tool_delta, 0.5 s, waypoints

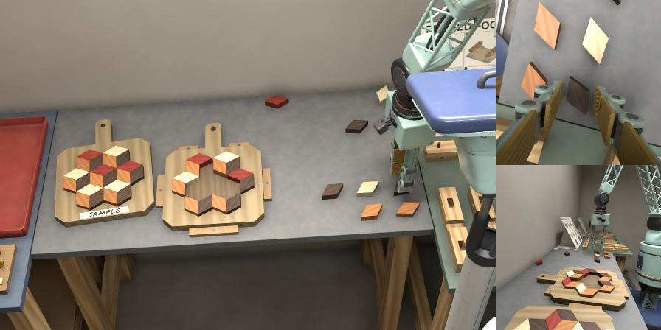R 284 1426 1171, -1 100 0, -18 0 98, 46. Base. Camera 2285, -5 76 65, 100 6 0

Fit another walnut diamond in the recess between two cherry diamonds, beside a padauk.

R499502523500499500500 B500500500
